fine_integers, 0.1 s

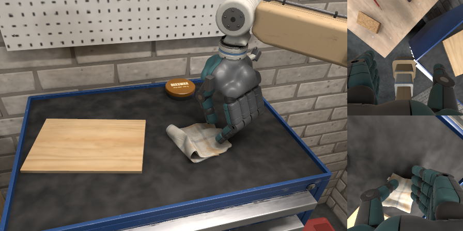R 394 -559 1008, -3 -1 -100, -96 26 2, 36, tips 0 -32 181, 43 29 184, 14 29 184, -14 29 184, -43 29 184. L 655 -25 1133, 0 0 -100, 0 -100 0, 156, tips 0 97 180, 43 -93 183, 14 -93 183, -14 -93 183, -43 -93 183. Camera 230 3 1456, 38 -70 -61, -87 -50 4
39416,-55863,100787,18887,-24769,-100,3571,0,-3234,18062,4273,2916,18356,1424,2916,18356,-1424,2916,18356,-4273,2916,18356,65466,-2549,113342,-31393,-60,36,15640,0,9662,18022,4273,-9337,18344,1424,-9337,18344,-1425,-9337,18344,-4273,-9337,18344

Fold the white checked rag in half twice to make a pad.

39655,-56175,100651,20204,-23584,-89,3568,0,-3229,18076,4273,2914,18389,1424,2914,18389,-1424,2914,18389,-4273,2914,18389,65483,-2570,113312,-31389,-56,46,15640,0,9663,18022,4273,-9337,18343,1425,-9337,18343,-1424,-9337,18343,-4273,-9337,18343
